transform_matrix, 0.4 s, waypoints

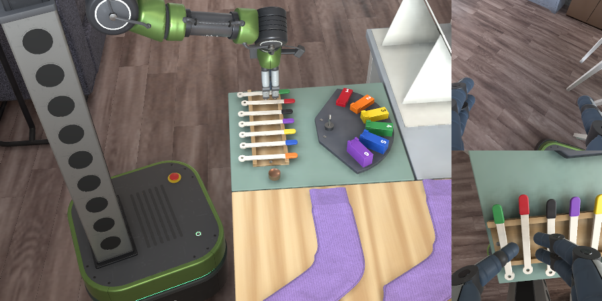R 382 -206 837, -1 -3 -100, -33 -94 3, 19, tips 0 -19 145, 12 17 147, -12 18 147. L 311 421 991, 69 13 -71, 18 -98 0, 126, tips 0 75 145, 12 -74 147, -12 -74 147. Base. Camera -58 -1256 1780, 20 67 -71, 93 -35 -7
right matrix: 0.944 -0.330 -0.014 0.382 -0.330 -0.943 -0.029 -0.206 -0.003 0.032 -0.999 0.837; gripper: 0.019; thumb: 0.000 -0.019 0.145; index: 0.012 0.017 0.147; middle: -0.012 0.018 0.147
left matrix: 0.699 0.178 0.693 0.311 0.126 -0.984 0.126 0.421 0.704 -0.001 -0.710 0.991; gripper: 0.126; thumb: 0.000 0.075 0.145; index: 0.012 -0.074 0.147; middle: -0.012 -0.074 0.147
base: 0.000 0.000 0.000

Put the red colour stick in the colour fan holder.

right matrix: 0.932 -0.362 -0.015 0.381 -0.362 -0.932 -0.029 -0.206 -0.004 0.033 -0.999 0.802
left matrix: 0.699 0.178 0.692 0.311 0.126 -0.984 0.126 0.421 0.704 -0.001 -0.711 0.990
